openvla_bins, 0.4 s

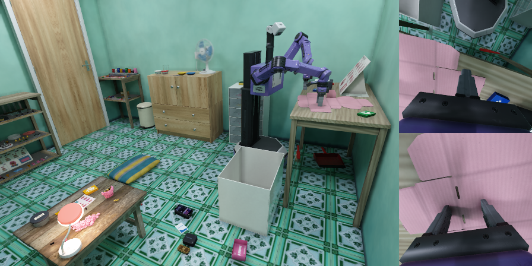R 870 -217 1616, 7 91 40, 34 -40 85, 70. L 886 -376 1869, 7 92 39, 34 -39 86, 0. Base. Camera 950, -7 -91 -40

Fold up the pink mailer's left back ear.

128 128 128 128 128 128 190 127 129 129 129 128 128 0 128 128 128
